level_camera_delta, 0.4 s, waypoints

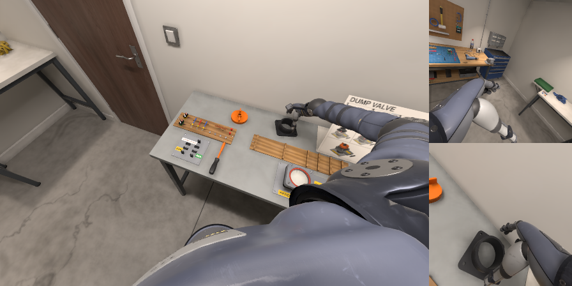R 415 674 584, 0 100 0, 11 0 99, 96, tips 15 -13 123, 24 106 124, 7 106 125, -10 40 66, -22 39 59. L -506 152 99, -65 54 53, 63 0 78, 96, tips 15 12 123, 21 -106 124, 4 -106 125, -13 -107 122, -28 -104 102. Base. Head -22 57. Camera 1614, 0 84 54, 100 0 0

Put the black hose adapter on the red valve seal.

R500542499500500500499t500500501i500501500m500500500r500500500l500500499 L500500500 B500500500 E501499
